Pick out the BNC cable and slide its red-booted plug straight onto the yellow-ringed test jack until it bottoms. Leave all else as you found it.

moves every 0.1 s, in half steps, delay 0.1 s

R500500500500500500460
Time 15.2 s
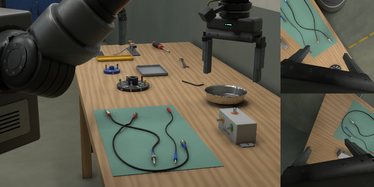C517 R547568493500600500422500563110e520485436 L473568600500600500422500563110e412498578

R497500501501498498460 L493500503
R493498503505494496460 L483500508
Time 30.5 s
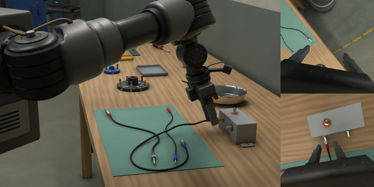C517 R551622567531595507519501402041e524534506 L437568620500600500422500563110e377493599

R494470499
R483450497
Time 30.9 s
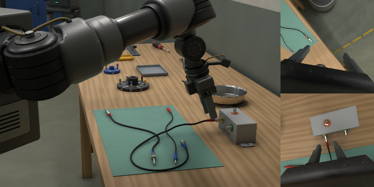C517 R548613567532595507519501402041e524529504 L437568620500600500422500563110e377493599

R460428492e481430493
R466440493
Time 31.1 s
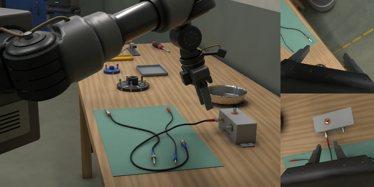C517 R545608566532595507519501402041e523525504 L437568620500600500422500563110e377493599

R475458494
R488480497e491478499
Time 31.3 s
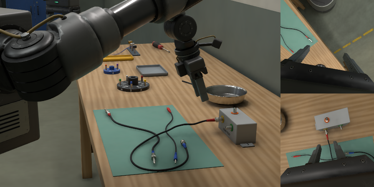C517 R542602565532595507519501402041e521519503 L436568620500600500422500563110e377493599

hold
hold
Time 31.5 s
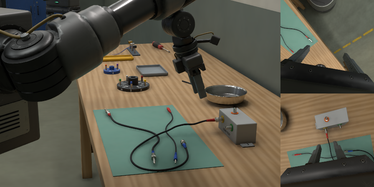C517 R541600565532595507519501402041e521517503 L437568620500600500422500563110e377493599

R498500499
hold
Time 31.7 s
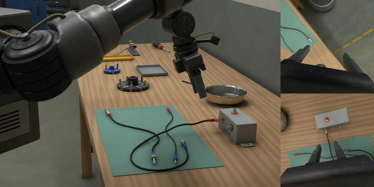C517 R541600565532595507519501402041e520516503 L437568620500600500422500563110e377493599

hold
hold
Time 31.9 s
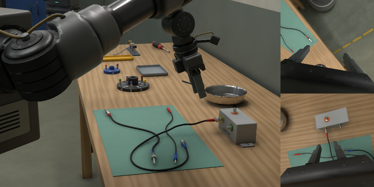C517 R541600565532595507519501402041e520516503 L437568620500600500422500563110e377493599

hold
hold
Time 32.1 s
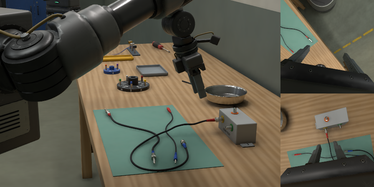C517 R541600565531595507519501402041e520516503 L437568620500600500422500563110e377493599

hold
hold
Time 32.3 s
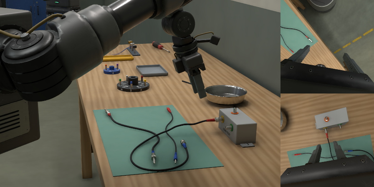C517 R541600565531595506519501402041e520516503 L437568620500600500422500563110e377493599

hold
hold
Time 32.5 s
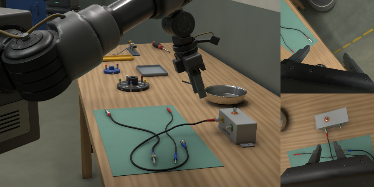C517 R541600565531595506519501402041e520516503 L437568620500600500422500563110e377493599

done
